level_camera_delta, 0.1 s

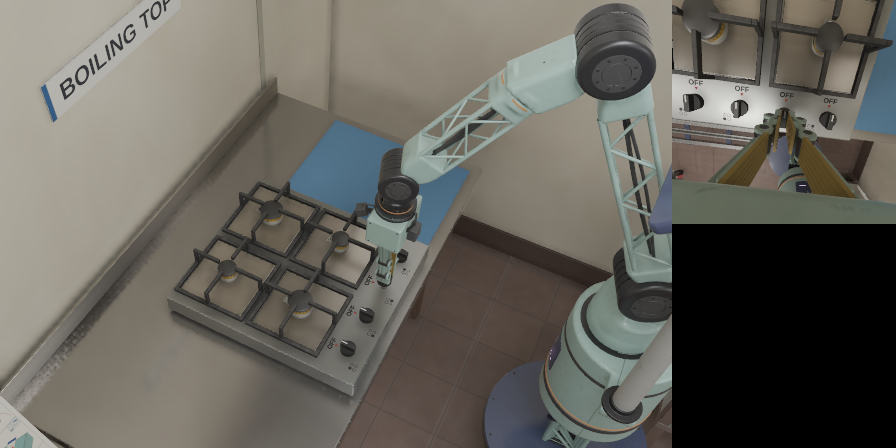R 167 1432 1018, 0 100 0, 45 0 89, 10. Camera 2376, 3 78 63, 100 -3 0

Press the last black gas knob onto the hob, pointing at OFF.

R500502500500500500490
